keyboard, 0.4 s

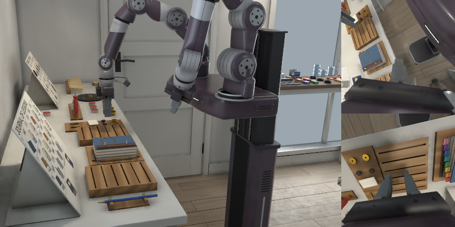R -263 461 1538, 0 100 -1, 29 -1 -96, 34. L 24 354 1253, -19 85 49, 89 36 -28, 0. Base. Camera 1426, 1 28 96, 100 -3 0

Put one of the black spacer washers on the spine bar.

R> a16 f27 w70 L> w1
